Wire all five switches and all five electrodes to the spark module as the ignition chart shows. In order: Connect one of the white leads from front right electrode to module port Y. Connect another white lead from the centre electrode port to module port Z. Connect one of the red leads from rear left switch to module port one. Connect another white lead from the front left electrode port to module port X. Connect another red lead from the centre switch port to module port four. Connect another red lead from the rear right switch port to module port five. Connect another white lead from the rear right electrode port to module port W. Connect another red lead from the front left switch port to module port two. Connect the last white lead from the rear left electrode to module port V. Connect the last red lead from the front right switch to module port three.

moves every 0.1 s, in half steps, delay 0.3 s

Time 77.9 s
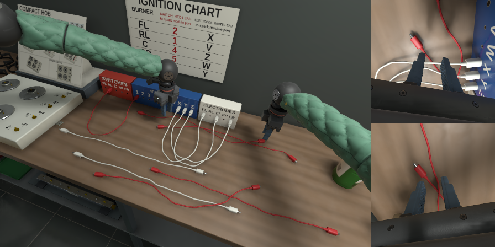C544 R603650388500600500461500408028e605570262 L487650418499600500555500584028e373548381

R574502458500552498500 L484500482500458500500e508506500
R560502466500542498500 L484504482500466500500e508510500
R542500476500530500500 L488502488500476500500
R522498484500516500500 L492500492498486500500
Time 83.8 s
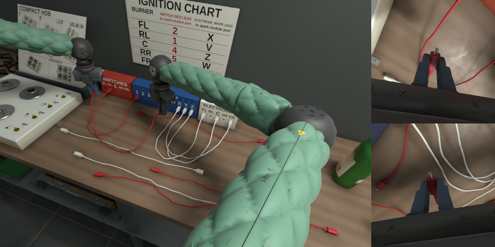C544 R483643414501600499574499432014e567570316 L402643440500600500600500502014e304541367

R462534572502466500500 L530534550502526500500
R482540546502480500500 L520538532502514498500
R498534524504492500500 L512532518502506498500
R506524510 L506524506502502500500
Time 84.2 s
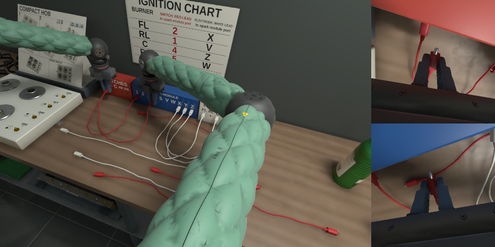C544 R468651438501600500594499465014e540575334 L411651457500600500596500472014e322550375

R506512500 L504512500
R502504498500500500500
R502498498
hold
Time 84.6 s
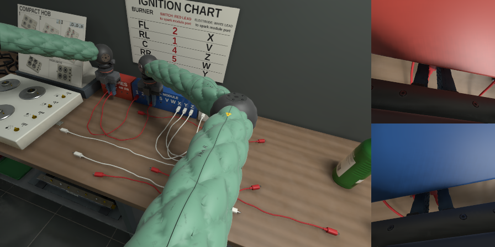C544 R467657442501600501595500469014e536578335 L413657460501600501595500469014e325554377

hold
hold
R504496496 L504494496
R506496496
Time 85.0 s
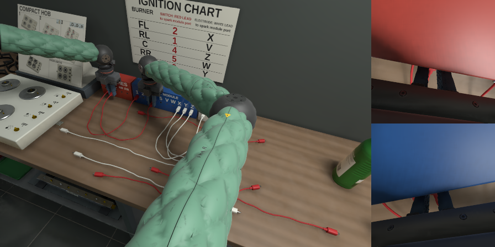C544 R467657442501600501595500469014e535578335 L412657460501600501595500469014e325554377

L504494496
hold
hold
R502496500 L502498500
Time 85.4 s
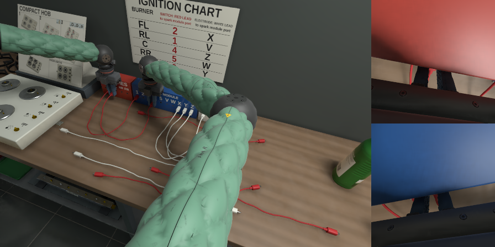C544 R468657442501600501595500469014e536578335 L413657460501600501595500469014e326554377

R504494504 L502498504e534518510
R506494506 L504496506e538518512
R506496508 L506494510e536522510
R506496512 L508496512e542524512
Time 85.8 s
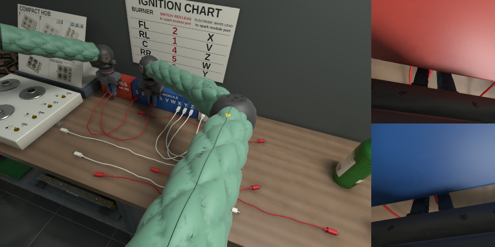C544 R468657443501600501595500469014e536578335 L413657461501600501595500469014e326555377

R508498516 L508498516e546522512
R510496520 L508496520e546526512
R510496522 L508496522
R508496516 L506496518
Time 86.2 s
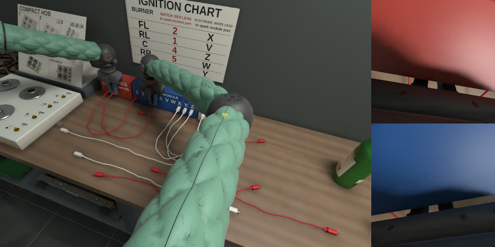C544 R469657445500600501595500469014e534579336 L414657463501600501595500469014e329555378

L506496516
R504496506 L502496508
R502496498 L500496498
R502496496
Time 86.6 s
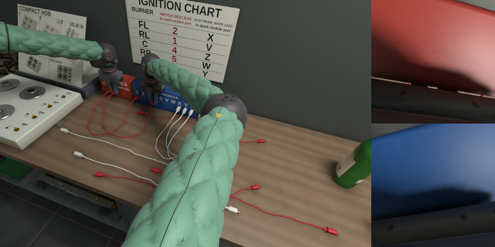C544 R469657446500600500595499469014e530579337 L414657464500600500595500469014e332557378

L500496498
hold
hold
R504496500502500500510 L502496500502500500510
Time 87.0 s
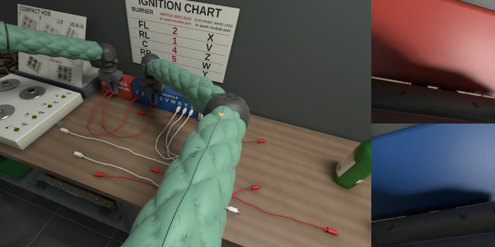C544 R469657446500600500595500469014e532579337 L414657464500600500595500469014e331556378

R504494500502500500505 L502496502502500500505
hold
L502494498
R500494494 L500492494
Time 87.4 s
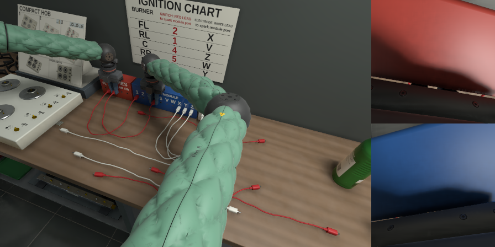C544 R470657447500600501595500469024e532579337 L414657464501600500595500469015e330556378

R500488492 L498488492
R500476492 L498476492
R504464490500502500500 L500462492500498500500
R522446480500508500500 L508444486500488500500e520484504
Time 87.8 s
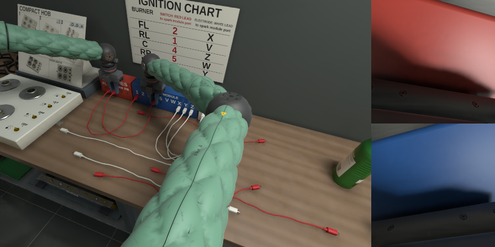C544 R470656447500600501595500469019e533578336 L414657464501600501595500469019e329555378

R548436468500516500509 L516436476500476500509
R582442450500528500500 L526442468500462502500
R608460434498538500500 L532460460500448502500
R624470431498542502500 L538468460500440500500e532486506
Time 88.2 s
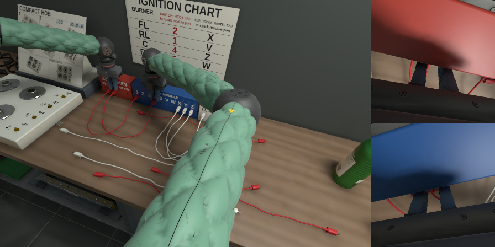C544 R475646443501600502593500463019e541572333 L416646462501600501598499478019e327548377

R624476431500542502500 L536476460498440500500
R622480433498540500500 L534478460498440500500
R620482435498540500500 L532482460498442500500
R622484435498540500500 L534484462500442500500e538494508
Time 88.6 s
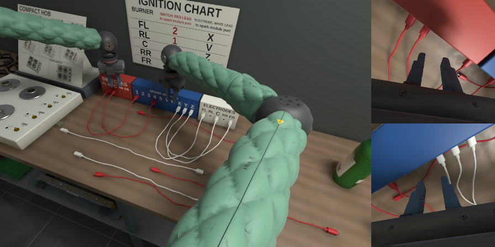C544 R500639429501600501578500437028e565569318 L423639454500600501598500520028e329541376

R624488437498538500500 L536488464500446500500e542492508
R628494443500536500500 L538494466500448498500e544500510
R634502447500534500500 L542500468500450498500e544508510
R632508453500530500500 L540506472500456500500e550512512
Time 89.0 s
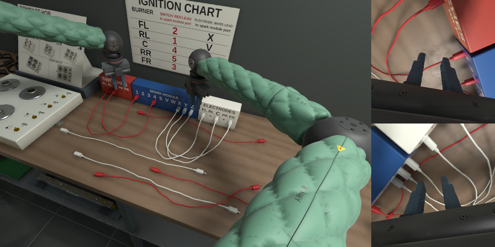C544 R526636415501600500556500417028e583567301 L431637446499600501580500560028e332537376

R634514459498528500500 L540514474498458500500e556516514
R630522465498526500500 L540522476498464500500
R628528473500522500500 L538530482500470500500
R630534477500518500500 L538536486500474498500
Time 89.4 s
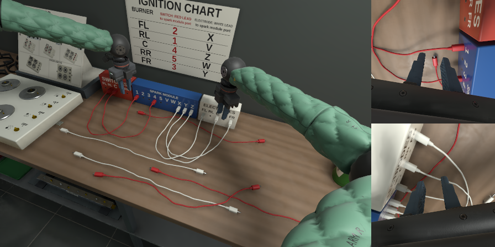C544 R553638405500600500537500407028e593567287 L439638440500600500558500581028e336535377

R626536481500516500500e504518490 L536538488500476498500
R610534484500514498500 L532536488500480500500
R590526488502510498500 L526528490502486500500
R560518490500506498500 L518518492502490498500
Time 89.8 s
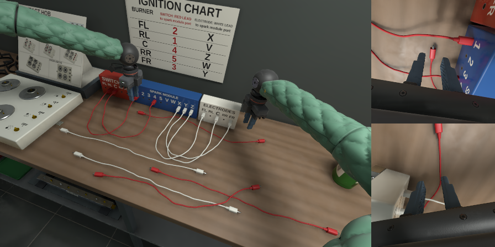C544 R585647400499600499520499402028e600570274 L449646437500600500536500593028e346539379

R534508494500504498500 L508510494500494498500e534522506
R510500498 L500502498500498500500
hold
hold
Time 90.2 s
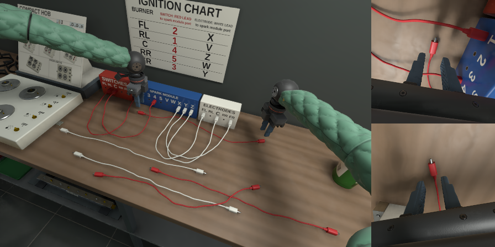C544 R600652398500600499515499401028e601572272 L454651435500600500528500596028e351541380

hold
R498496498
R496496498 L496498498
R494494498
L494498498
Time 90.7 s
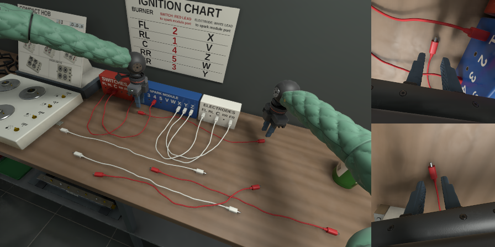C544 R601652398500600500514500401028e601572271 L454652435500600500528500596028e352541380

hold
R496496498
hold
R496500500 L498502498
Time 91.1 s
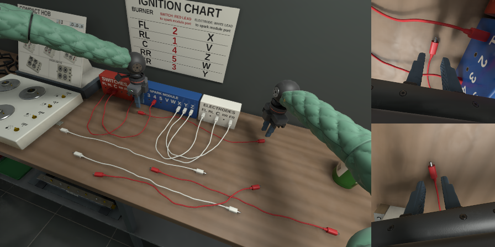C544 R600652398500600500514500401028e601572271 L454652435500600500528500596028e352541380

R498510500 L498510500
R498524498 L498524500
R498540498 L496540498
R498548498 L496548498
R496546498 L496546500e532542506
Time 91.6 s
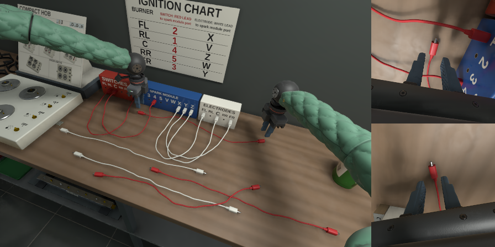C544 R600653398500600500514500401028e601573272 L454653436500600500528500596028e352542380

R496536498 L498536500
R498522496 L498522498
R498510496 L496512496
hold
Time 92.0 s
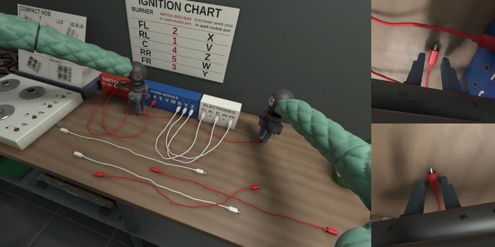C544 R600664398500600500514499401028e600578274 L454664436500600500528500596028e355548381

R496498498 L496498498
R498496498500500500472 L496498498500500500472
hold
hold
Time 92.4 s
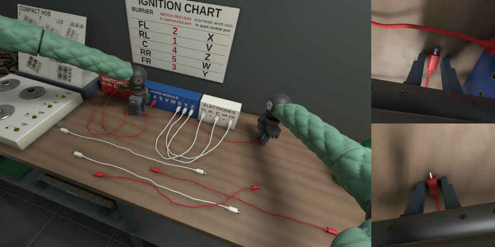C544 R600667398500600500514500401028e599579273 L454667436500600500528500596028e355550382

hold
hold
hold
R492480496 L494480496
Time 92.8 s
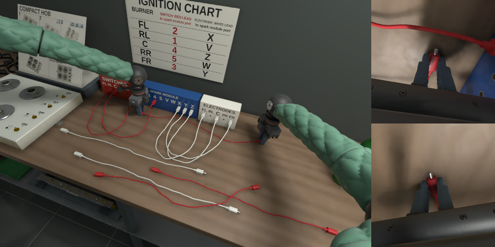C544 R600667398500600500514500401014e599579274 L454667436500600500528500596014e355550382

R486458492500498500500 L486458494500502500500
R468426482500496500500 L468426484500508500500e478472496
R448404468500492500500 L448406474500512500500e452458490
R418404450500486500500e514466478 L420406460500520498500e424454484
R398422438500482502500e512470478 L398426448498526500500
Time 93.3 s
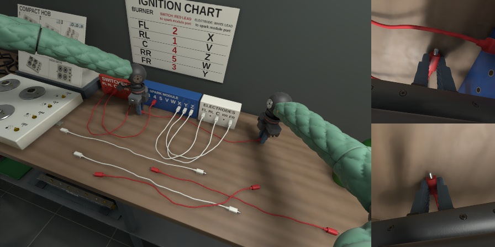C544 R598662397500600500515500401014e601575271 L452662435500600500529500596014e350544381

R382440432500480502500e510484478 L384442444500528500500
R380458429498480500500e506496484 L384458444498528502500
R378466429498478500500e504494490 L382466444498530502500
R378470431498478502500 L384470444498532502500
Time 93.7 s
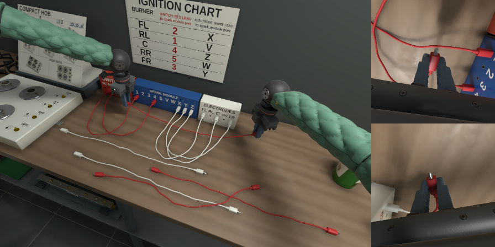C544 R583645388501600501524501403014e605568263 L437645427500600501542499591014e332534376

R370474439498476502500 L386476450500536502500e384534454
R366476461498474500500 L402476464500538500500e402540458
R364488503498470500500 L430490494498542500500
R370500545498466500500 L468500524500548502500
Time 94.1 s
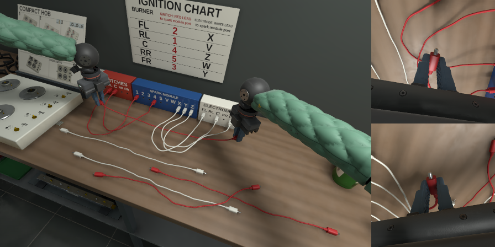C544 R554637371500600501541501409014e608566257 L409637413500600501564500576014e299532363

R388512582500466500500e435514632 L508512550500548502500
R402520602500468500500e425514634 L532516566500546500500
R410520608502470502500e417512630 L542516570502544500500
R410516606502470502500 L540514566502542500500
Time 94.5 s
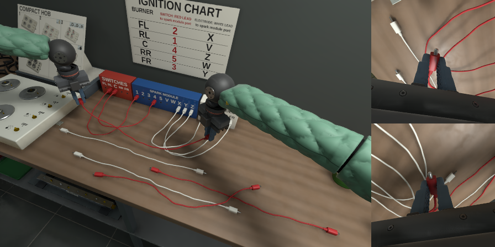C544 R525635374501600500561499421014e599567277 L397635414500600501586500551014e293536360

R410510604502470500500 L540512564502544500500e578524542
R410512604504470500500 L540512566502544500500e580526540
R408516610504468500500 L542516568502544500500e584534540
R412522610502470500500 L542522570502542500500e584544538
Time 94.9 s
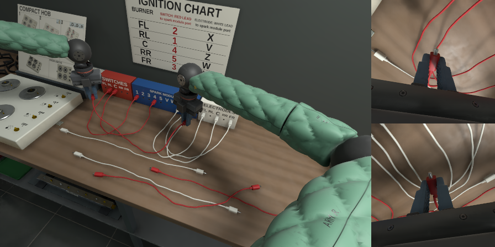C544 R505640399500600499578499437014e581569302 L406640430500600500598500520014e306539368

R418526608502472500500 L542526570502540498500e586546536
R426532600502474500500 L540532566502538500500
R450538574504480500500 L532536550502528500500
R472540548504488500500 L522540532502516500500
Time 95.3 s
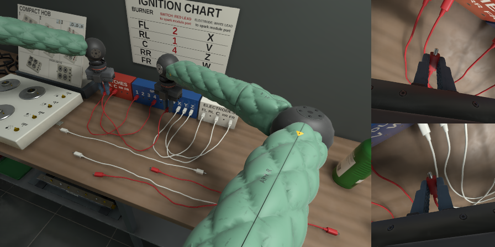C544 R488644420500600500589500454014e564571319 L413644444500600500600500491014e316543373

R492536526 L512534518502508500500
R504526510 L506526506
R506514502 L504512500502500500500
hold
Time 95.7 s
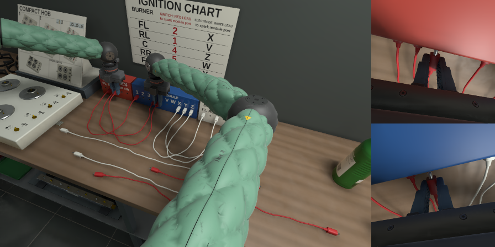C544 R475654438500600501595500469014e543577332 L420654457500600501595500469014e330553378

hold
hold
L500498498
hold
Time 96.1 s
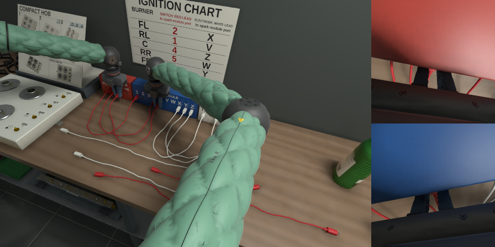C544 R475657440500600501595500468014e542578332 L421657458501600501595500469014e330554378

hold
R504496494 L504494496
hold
hold
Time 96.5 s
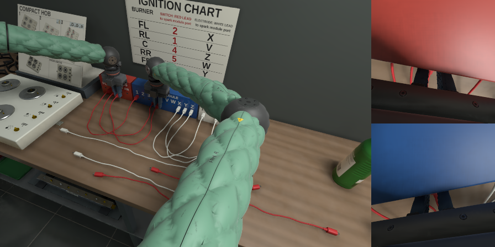C544 R475657440500600501595500468014e542578332 L421657458501600501595500469014e330554378

hold
R504498502 L502496500e532512508
R506496506 L502496504
R506496508 L504496508
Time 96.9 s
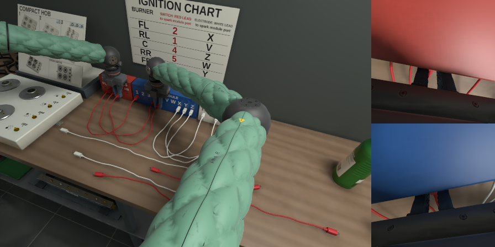C544 R476657439500600501595500468014e543578332 L421657458501600501595500469014e330554378

R506496510 L506498508
R508496514 L508496512
R508496516 L508494516
R510496520 L508496520
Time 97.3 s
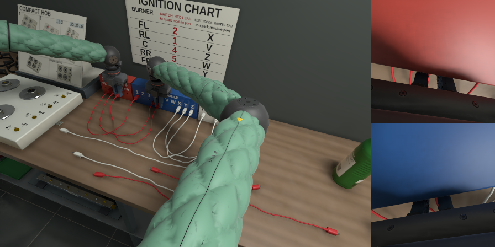C544 R477657441500600501595500468014e541579332 L421657459501600501595500469014e333554379

R510496520 L508496522
R510496518 L506496518
R508496516
R506496508 L504496508
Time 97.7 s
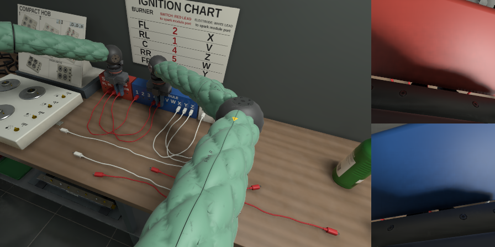C544 R477657444500600500595500469014e538579334 L422657462500600500595500469014e336556379

R502496500 L500496500
R502496498 L500496498
R502496498
hold
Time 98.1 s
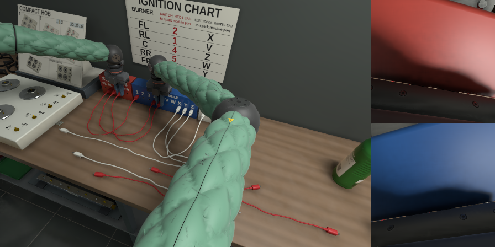C544 R477657444500600500595500469014e538579334 L422657462500600500595500469014e336556379

hold
R504496500502500500510 L502496500502500500510
R504496502502500500505 L502496502502500500505
L502494502
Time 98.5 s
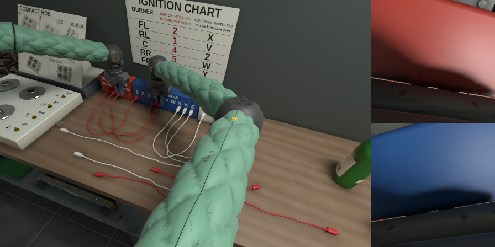C544 R477657444500600500595500469014e539579333 L422657462500600500595500469014e335556379

R500494496
L500494494
R500488492 L500488492
R500478492 L500478492
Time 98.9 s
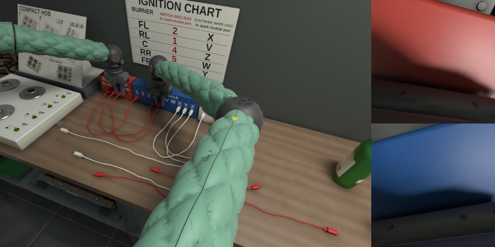C544 R478657444500600501595500469024e540579333 L423657463500600501595500468019e335556379

R502468490500502500500 L498466492500498500500e518496502
R510456476500508500500 L490454482500490500500
R520450458500518500509 L482448468502482500509
R538464426500534500500 L464464446502466500500
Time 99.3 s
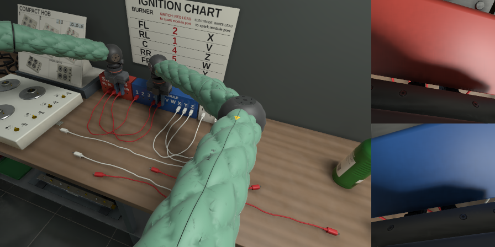C544 R477654444500600501595500469019e541577333 L422655462500600501595500469019e333553379

R552486398498546500500 L448486428502450500500e444486482
R562504384498554500500 L442502420504444500500e442488480
R564512382498556500500 L442510418502442500500e446494480
R567518380498558502500 L440516416502440500500e446498478
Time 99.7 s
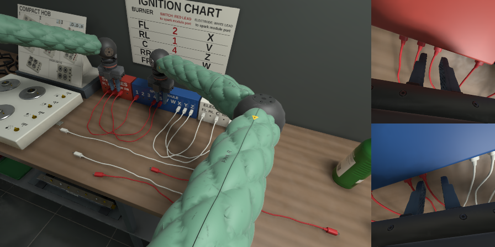C544 R482647435501600502589500455028e552573327 L418647455500600502599500483028e325547376

R564518382498558502500 L440516418502440502500e450500478
R564518382498558500500 L440516418502440502500e450510478
R565518380498558500500 L438516416502440502500e436534472
R563516380500558502500 L438516416502440502500
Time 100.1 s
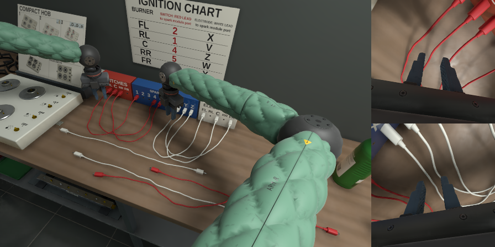C544 R495649409501600501563500423028e573574310 L405649437499600505596499527028e308542369

R565518378500558502500 L436516416500440502500
R564516382498556502500 L440512418500442502500
R560516390498552500500 L444514422500444504500
R552514404498546500500 L452512432500452504500e460532474
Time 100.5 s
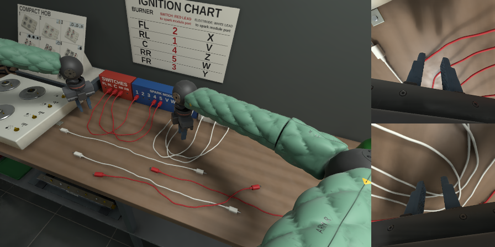C544 R511653381500600501519501402028e595576283 L390654417495600506571499571028e288546359

R542510424498538500500 L460510446500460502500e468536478
R528508448498526500500 L472508462500472502500
R516504468500516500500 L482504476500484502500
R508502484 L492500490
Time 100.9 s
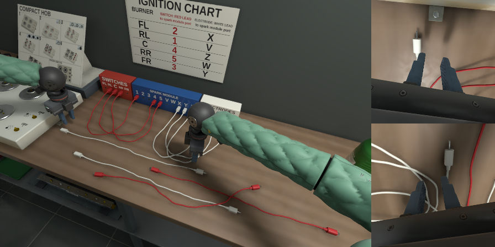C544 R523656359500600500482500402028e605577262 L378657402491600504538500592028e276551350

L498498496500498500500
hold
R500496498
hold
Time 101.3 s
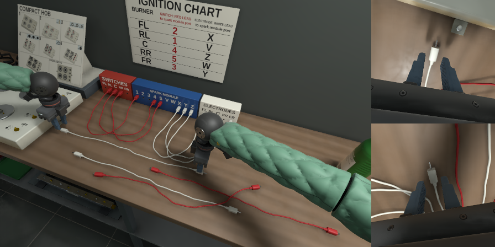C544 R526658353500600500472500404028e606577258 L375658397490599503528500596028e274552349

hold
L498496498
L498496498
R498498498
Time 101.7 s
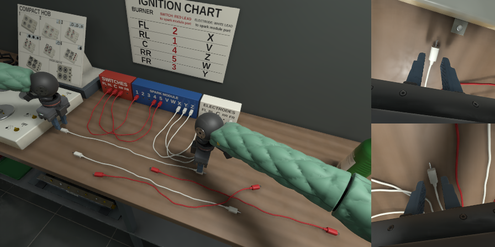C544 R526658353500600500472500404028e606577258 L375658397490599503528500596028e274552349

hold
hold
hold
R502508498500502500500 L500506498
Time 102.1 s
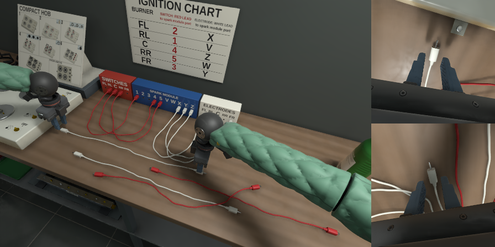C544 R526658353500600500472500404028e606577258 L375658397490599503528500596028e274552348

R502520498 L500518500
R502532500 L500532500
R500536500e492512518 L500538500
R500530498 L500530498
R500516498 L500516498
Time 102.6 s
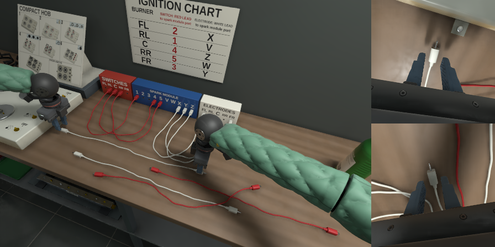C544 R526661353500600500471500404028e606579258 L375661398490599503528500596028e275554349

R500508496 L498506496
hold
hold
R500496498500500500472 L500498498500500500472
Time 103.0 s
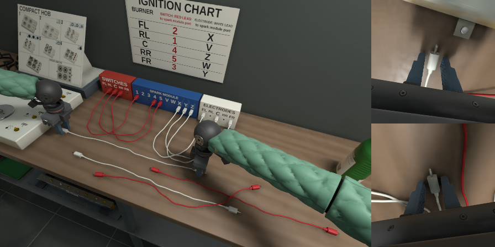C544 R526667353500600500471500404028e605580259 L375667398490599503528500596028e276556350

hold
hold
hold
hold
